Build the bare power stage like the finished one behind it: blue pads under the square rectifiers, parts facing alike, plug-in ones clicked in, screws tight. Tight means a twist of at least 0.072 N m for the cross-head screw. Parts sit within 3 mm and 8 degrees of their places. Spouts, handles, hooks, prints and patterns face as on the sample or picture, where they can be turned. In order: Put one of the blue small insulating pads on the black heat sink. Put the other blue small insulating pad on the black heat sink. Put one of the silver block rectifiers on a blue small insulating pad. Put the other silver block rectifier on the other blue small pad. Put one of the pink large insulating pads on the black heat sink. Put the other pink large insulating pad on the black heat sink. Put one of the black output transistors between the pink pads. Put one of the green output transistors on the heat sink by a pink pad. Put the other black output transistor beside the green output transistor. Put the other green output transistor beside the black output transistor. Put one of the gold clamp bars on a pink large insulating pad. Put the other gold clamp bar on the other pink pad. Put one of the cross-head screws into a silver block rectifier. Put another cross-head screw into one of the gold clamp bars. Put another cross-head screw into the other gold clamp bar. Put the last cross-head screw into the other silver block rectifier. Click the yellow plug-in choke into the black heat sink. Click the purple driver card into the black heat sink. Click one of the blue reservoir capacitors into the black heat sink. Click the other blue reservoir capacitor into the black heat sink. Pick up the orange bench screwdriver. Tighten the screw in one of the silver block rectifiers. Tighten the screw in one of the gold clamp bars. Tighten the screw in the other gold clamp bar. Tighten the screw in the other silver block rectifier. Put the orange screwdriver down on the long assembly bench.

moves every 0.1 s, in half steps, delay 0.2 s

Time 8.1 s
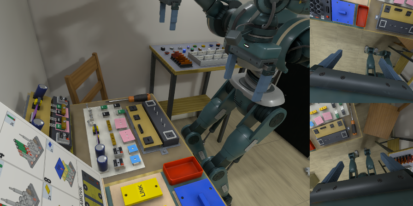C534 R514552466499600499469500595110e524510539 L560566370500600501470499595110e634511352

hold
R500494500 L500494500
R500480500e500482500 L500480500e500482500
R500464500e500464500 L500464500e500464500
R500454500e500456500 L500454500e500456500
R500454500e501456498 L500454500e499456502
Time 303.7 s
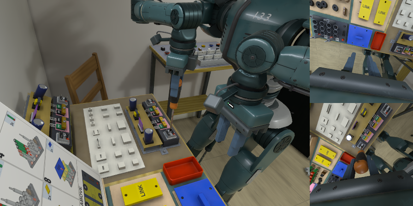C534 R519581385500600499547501588032e490536453 L544582332500600500465500594034e605534289

R500504500500608500500
R500504500500608500500
R500504500500610500500
R500504500500608500500
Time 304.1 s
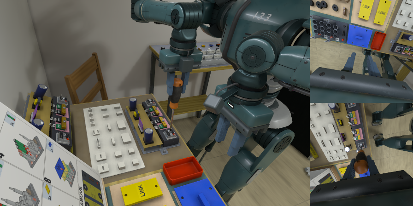C534 R519581385499600499597501525032e490536453 L544582332500600500465500594034e605534289

R500504500500610500500
R500504500500610500500
R500504500500610500500
R500504500500610500500
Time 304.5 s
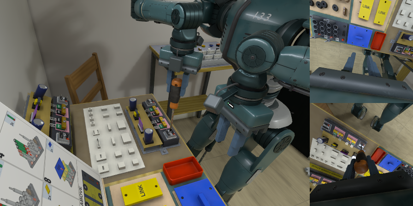C534 R519581385499600499585501447032e490535453 L544582332500600500465500594034e605534289

R499504502500610500500
R499504502500600500500
R500504500500564500500
hold
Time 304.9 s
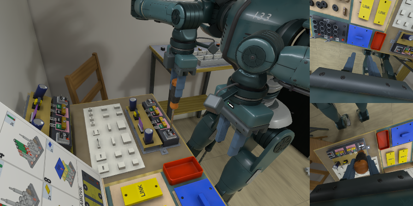C534 R519581385498600499519499402032e490533453 L544582332500600500465500594034e605534289

hold
hold
R500500500500494500500
R500494500500482500500
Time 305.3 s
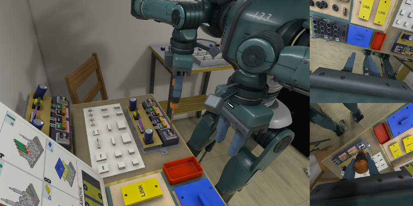C534 R519581385498600499501499400032e491533453 L544582332500600500465500594034e605534289

R500494500500448500500
R500496500500412500500
R500500500500398500500
R500500500500394500500
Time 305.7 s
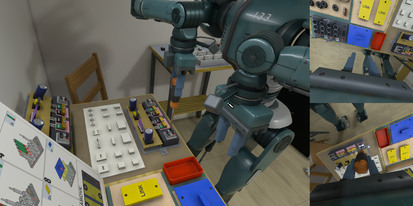C534 R519580385498600499529500404032e491533453 L544582332500600500465500594034e605534289

R500500500500392500500
R501498498500392500500
R501500498500394500500
R500500500500392500500
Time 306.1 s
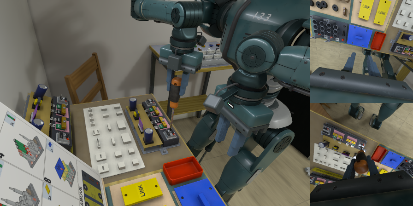C534 R519580385499600499589500454032e490534453 L544582332500600500465500594034e605534289

R502500501500392500500
R502500501500394500500
R500500500500394500500
R500498500500394500500
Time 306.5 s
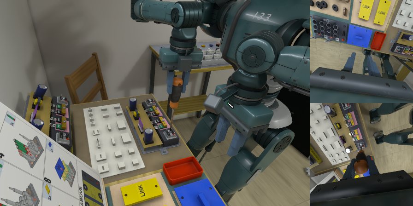C534 R519580385500600499594501534032e490535453 L544582332500600500465500594034e605534289

R500498500500392500500
R500500500500394500500
R500500500500394500500
R500500500500392500500
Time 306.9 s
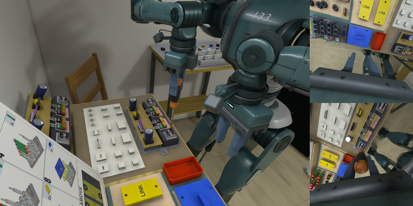C534 R519580385500600499541501591032e490536453 L544582332500600500465500594034e605534289

R499500502502392501500
R499500502502392501500
R500500500500392500500
R500500500500392500500
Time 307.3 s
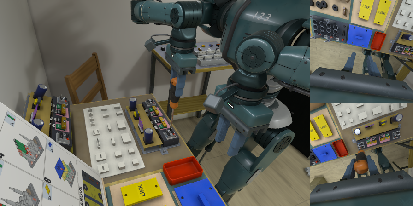C534 R519580385500600500462500593032e491537453 L544582332500600500465500594034e605534289

R499500502500394500500
R500500500500394500500
R500498500500392500500
R500500500500400500500
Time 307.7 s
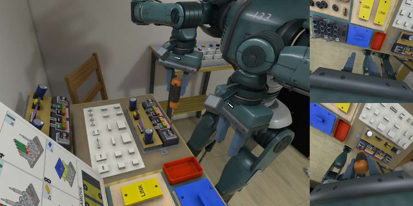C534 R519580385499600500407499536032e491538452 L544582332500600500465500594034e605534289

R500504500500438500500
R500508500500486500500
R500506500500542500500
R500504500500586500500
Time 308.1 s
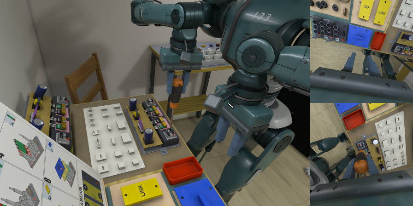C534 R519581385499600500402499480032e491538452 L544582332500600500465500594034e605534289

R500504500500606500500
R500504500500610500500
R500504500500610500500
R500504500500610500500
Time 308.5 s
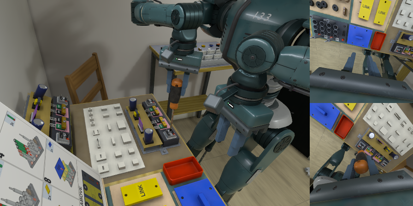C534 R519581385499600500409499541032e491538452 L544582332500600500465500594034e605534289

R500504500500612500500
R500504500500612500500
R500504500500608500500
R500504500500608500500
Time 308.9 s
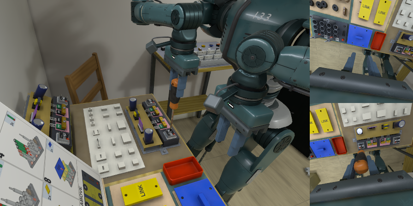C534 R520581385500600500468500595032e491538452 L544582332500600500465500594034e605534289

R500504500500610500500
R499504502498610499500
R499504502498610499500
R498504499501612498500
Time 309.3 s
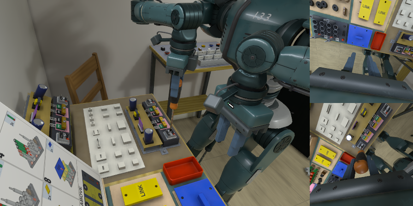C534 R520581385500600499547501588032e491537453 L544582332500600500465500594034e605534289

R499504497501612498500
R500504500500610500500
R500504500500608500500
R500504500500612500500
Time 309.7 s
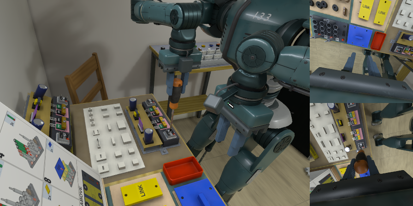C534 R519581385500600499597501526032e490537453 L544582332500600500465500594034e605534289

R500504500500610500500
R500504500500610500500
R500504500500610500500
R500504500500610500500
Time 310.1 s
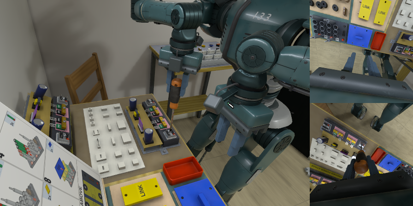C534 R519581385499600499585500447032e490536453 L544582332500600500465500594034e605534289

R500504500500610500500
R500504500500602500500
R500500500500558500500
R500494500500506500500
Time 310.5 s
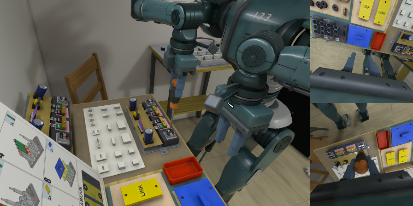C534 R519581385498600499519499402032e490535453 L544582332500600500465500594034e605534289

R500494500500452500500
R500496500500412500500
R500500500500398500500
R500500500500394500500
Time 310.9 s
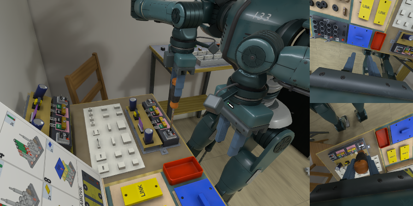C534 R519580385498600499529499404032e490534453 L544582332501600500465500594034e605534289

R500500500500394500500
R501500498500394500500
R501500498500392500500
R500498500500392500500
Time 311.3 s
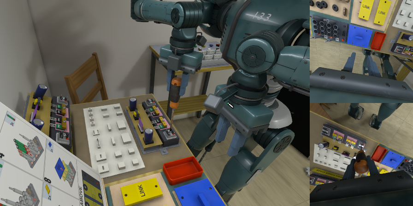C534 R519580385499600499589500454032e490535454 L544582332500600500465500594034e605534289

R500498500500392500500
R500500500500396500500
R502500501500394500500
R502500501500392500500
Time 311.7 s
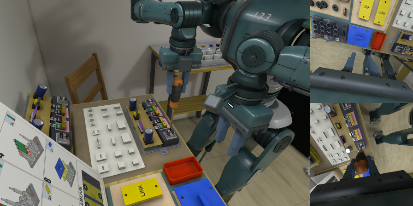C534 R519580385500600499594501533032e490536453 L544582332500600500465500594034e605534289

R500500500500394500500
R500500500500394500500
R499500502500392500500
R499500502500394500500
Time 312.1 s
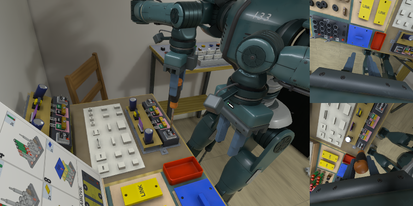C534 R519580385500600499541501591032e490537453 L544582332500600500465500594034e605534289

R500500500500394500500
R500500500500392500500
R500498500500394500500
R500498500500394500500
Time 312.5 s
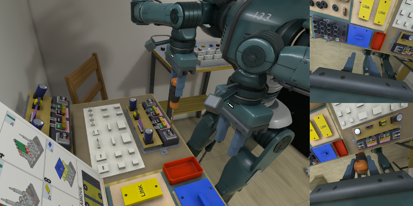C534 R519580385500600500462500592032e490538453 L544582332500600500465500594034e605534289

R500500500500394500500
R500500500500392500500
R499500502500394500500
R499500502500402500500
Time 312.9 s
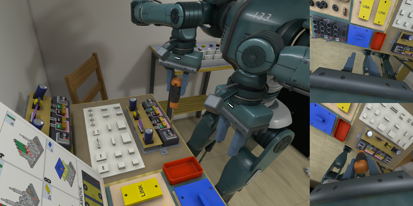C534 R519580385500600500407500536032e491538452 L544582332500600500465500594034e605534289

R500500500500438500500
hold
hold
hold
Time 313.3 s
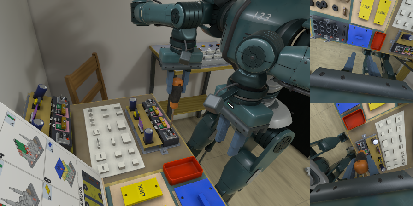C534 R519580385499600500402499479032e491539452 L544582332500600500465500594034e605534289

R500504500500500500500
R500508500500506500500
R500506500500544500500
R500506500500586500500
R500504500500606500500
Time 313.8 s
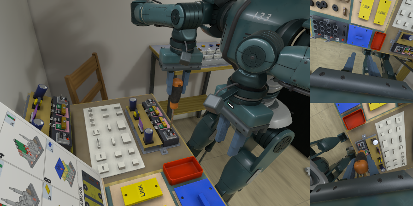C534 R519581385499600500402499481032e491539452 L544582332500600500465500594034e605534289

R500504500500610500500
R500504500500610500500
R500504500500608500500
R500504500500610500500
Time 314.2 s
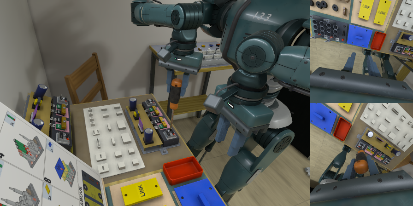C534 R519581385499600500414499550032e491539452 L544582332500600500465500594034e605534289

R500504500500610500500
R500504500500610500500
R500504500500610500500
R498504499500608500500
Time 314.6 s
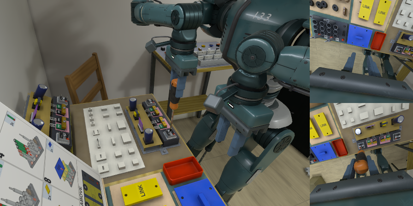C534 R520581385500600500478500597032e491538453 L544582332500600500465500594034e605534289

R497504501498608499500
R499504502498608499500
R500504500500610500500
R501504498500610500500e499504497
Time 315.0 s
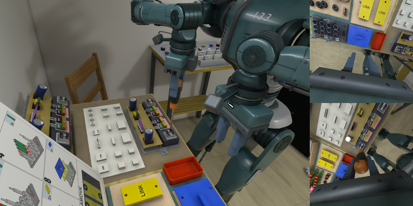C534 R519581385500600499556501583032e490538453 L544582332500600500465500594034e605534289

R500504500500610500500
R498504499500608500500
R498504499500610500500
R500504500500610500500
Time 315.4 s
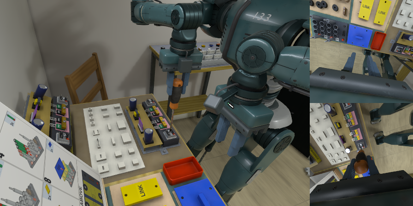C534 R519581385499600498599501515032e490538453 L544583332500600500465500594034e605535289

R500504500500610500500
R500504500500608500500
R500504500500608500500
R500504500500608500500
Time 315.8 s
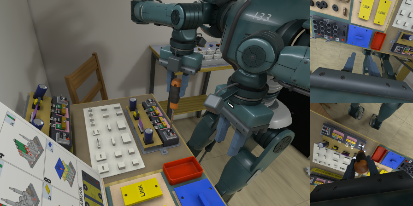C534 R519581385499600499578500438032e490537453 L544582332500600500465500594034e605534289

R500504500500600500500
R500498500500558500500
R500494500500506500500
R498494499500452500500
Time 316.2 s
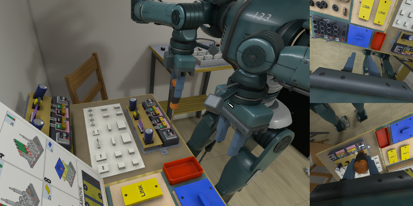C534 R519581385498600499511499401032e490536453 L544582332500600500465500594034e605534289

R498496499500412500500
R500500500500398500500
R500500500500394500500
R500500500500394500500
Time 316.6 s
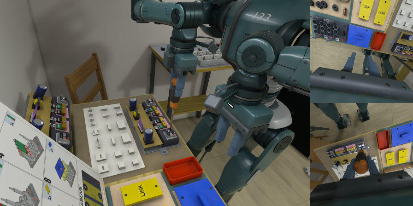C534 R519580385498600499539500408032e490536453 L544582332500600500465500594034e605534289

R500500500500394500500
R502500501500396500500
R502500501500394500500
R500500500500392500500
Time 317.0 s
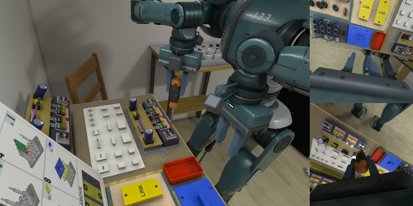C534 R519580385499600499593501464032e490537453 L544582332500600500465500594034e605534289

R500500500500392500500
R500498500500394500500
R502498501500394500500
R502500501500392500500
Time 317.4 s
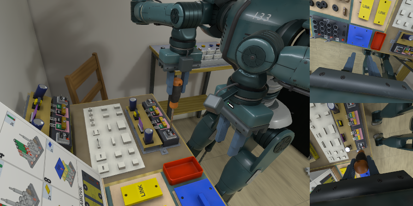C534 R519580385499600499590501543032e490538453 L544582332500600500465500594034e605534289

R500500500500392500500
R500500500500392500500
R500500500502394501500
R500500500502394501500
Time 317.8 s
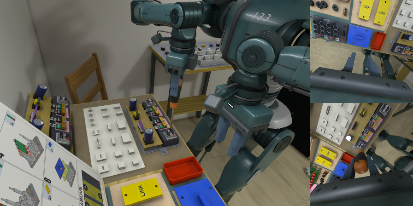C534 R519580385500600499531501595032e490538453 L544582332500600500465500594034e605534289

R500498500500394500500e499484504
R499498502500394500500e498478506
R499500502500394500500
R500502500500392500500
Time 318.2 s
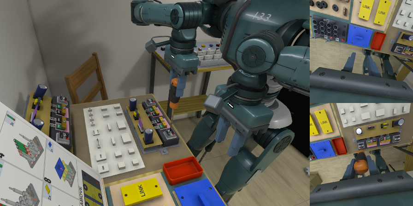C534 R519580385500600500453500588032e491537453 L544582332501600500465500594034e605534289

R498500499500392500500
R500498500500394500500
R500500500500400500500
R500506500500438500500
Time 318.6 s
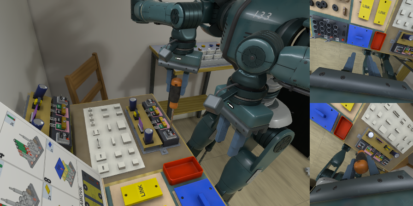C534 R519580385499600500404499526032e490536453 L544583332501600500465500594034e605534289

R500508500500486500500
R500506500500542500500
R500504500500586500500
R500504500500606500500
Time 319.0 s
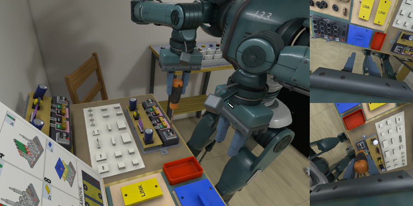C534 R519581385499600500402499481032e490537453 L544582332500600500465500594034e605534289

R500504500500610500500
R500504500500610500500
R500504500500608500500
R500504500500610500500
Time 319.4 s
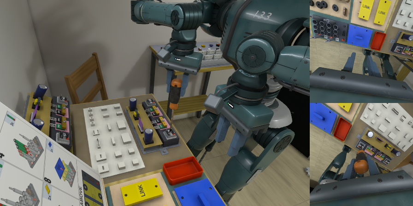C534 R519581385499600500414500551032e490537453 L544582332500600500465500594034e605534289

R500504500500610500500
R500504500500610500500
R498504499500610500500
R498504499500610500500
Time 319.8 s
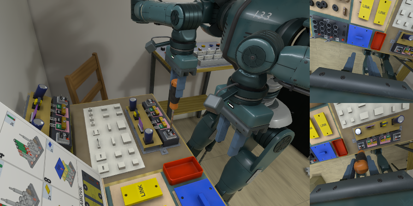C534 R520581385500600499477500597032e490536453 L544582332500600500465500594034e605534289

R498504499500612500500
R500504500500610500500
R500504500500610500500
R500504500500610500500e498492506
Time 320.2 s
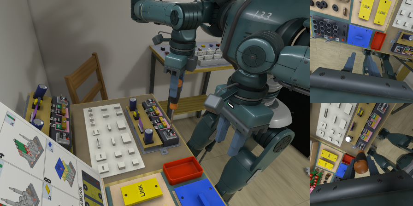C534 R519581385500600499556501583032e490536453 L544582332500600500465500594034e605534289

R498504499500610500500
R498504499500612500500
R500504500500612500500
R499504502500610500500
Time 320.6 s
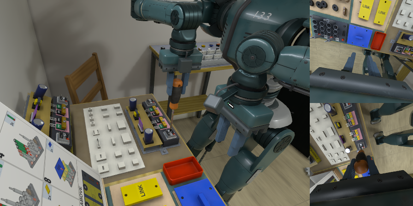C534 R519581385499600499599501516032e490534454 L544582332500600500465500594034e605534289

R499504502500608500500
R500504500500610500500
R500504500500610500500
R500504500500610500500
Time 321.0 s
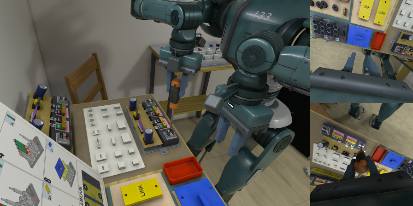C534 R519581385499600498579500438032e490533454 L544582332500600500465500594034e605534289

R500504500500602500500
R500504500500564500500
hold
hold
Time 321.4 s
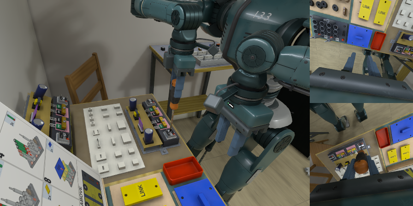C534 R519581385498600499511499401032e490532454 L544582332500600500465500594034e605534289

hold
R498500499500496500500
R500494500500484500500
R500494500500448500500
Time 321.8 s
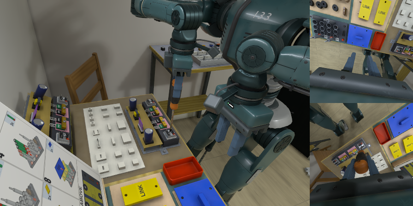C534 R519581385498600499501499400032e491531454 L544582332500600500465500594034e605534289

R500496500500412500500
R500500500500398500500
R500500500500394500500
R500500500500392500500
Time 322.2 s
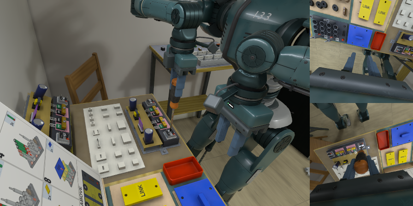C534 R519580385499600499538500407032e490532454 L544582332501600500465500594034e605534289

R501500498500394500500
R501500498500394500500
R500498500500392500500
R500498500500394500500
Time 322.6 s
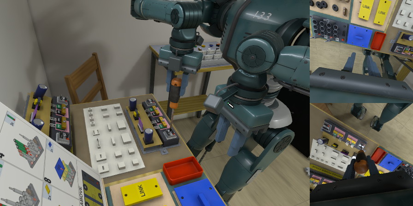C534 R519581385499600499593500463032e490533454 L544582332500600500465500594034e605534289

R502500501500394500500
R502500501500392500500
R500500500500392500500
R500500500500394500500
